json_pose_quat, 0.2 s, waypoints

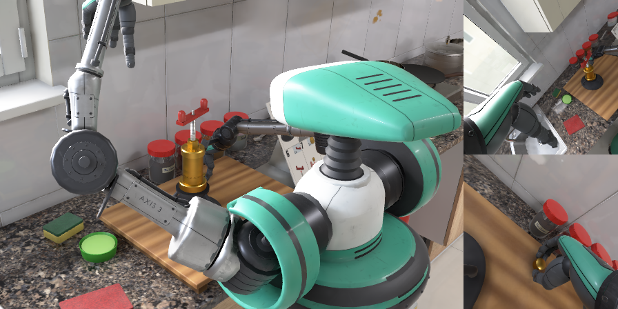R 690 -303 59, 0 0 -100, 100 7 0, 26, tips 15 28 123, 23 69 124, 6 68 124, -10 41 64, -22 40 58. L 401 182 633, 0 -1 -100, -96 29 0, 96, tips 15 12 123, 21 -106 124, 4 -106 125, -13 -107 122, -28 -104 102. Base. Camera -456 780 972, 61 -64 -47, -71 -70 4
{"right": {"position": [0.690, -0.303, 0.059], "rotation": [0.001, 0.681, 0.733, -0.002], "gripper": 0.026, "thumb": [0.015, 0.028, 0.123], "index": [0.023, 0.069, 0.124], "middle": [0.006, 0.068, 0.124], "ring": [-0.010, 0.041, 0.064], "little": [-0.022, 0.040, 0.058]}, "left": {"position": [0.401, 0.182, 0.633], "rotation": [0.003, 0.594, -0.804, 0.005], "gripper": 0.096, "thumb": [0.015, 0.012, 0.123], "index": [0.021, -0.106, 0.124], "middle": [0.004, -0.106, 0.125], "ring": [-0.013, -0.107, 0.122], "little": [-0.028, -0.104, 0.102]}, "base": [0.000, 0.000, 0.000]}

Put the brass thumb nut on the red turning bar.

{"right": {"position": [0.691, -0.303, 0.056], "gripper": 0.003, "thumb": [0.016, 0.041, 0.120], "index": [0.023, 0.063, 0.124], "middle": [0.006, 0.062, 0.123], "ring": [-0.010, 0.041, 0.061], "little": [-0.020, 0.040, 0.056]}, "left": {"position": [0.402, 0.182, 0.633]}}
